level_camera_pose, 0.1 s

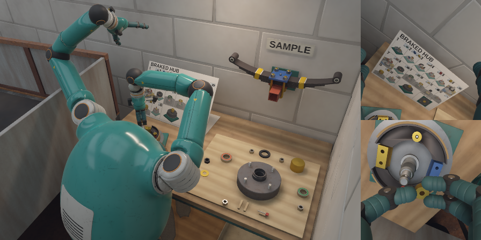R -207 838 1091, 1 100 0, 20 0 -98, 6, tips 0 -13 129, 12 9 130, -12 10 130. L -236 502 1296, 34 61 71, 90 -43 -7, 126, tips 0 75 145, 12 -74 147, -12 -74 147. Base. Camera 1010, -2 61 79, 100 4 0
R448709523501600500520500402006t500500500i500500500m500500500 L441625574534561571590457493126t500500500i500500500m500500500 B500500500

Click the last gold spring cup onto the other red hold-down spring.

R436711527501600500523500403000t500503499i500497498m500497499
